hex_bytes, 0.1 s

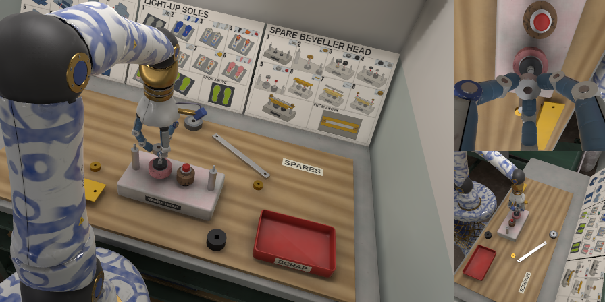R -88 575 616, -1 100 0, -56 -1 -83, 23, tips 0 -21 146, 16 9 146, -17 9 146. Base. Camera 721, 9 67 73, 99 -13 0

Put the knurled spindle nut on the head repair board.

73F8087AE7FD7FD944F1F800800800800800800800800800800800800
